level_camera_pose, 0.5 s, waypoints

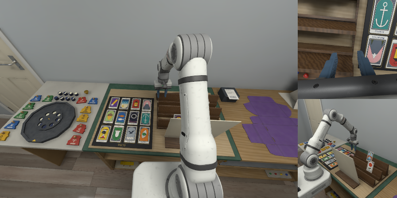R 92 634 604, 1 100 -10, -99 0 -12, 40. Base. Head 0 48. Camera 804, 0 74 67, 100 0 0
R523659401501600490401500488040 B500500500 E500500

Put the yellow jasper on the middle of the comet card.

R536664426500600491400500503040 E501500
